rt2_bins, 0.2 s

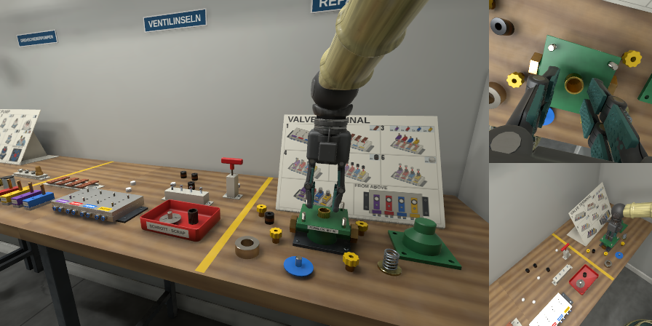R 820 -136 106, -1 1 -100, 17 -99 -1, 39. Base. Camera 308 -229 321, 84 48 -26, 49 -87 -1

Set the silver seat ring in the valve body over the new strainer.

0 114 144 137 128 128 128 148 128 128 128
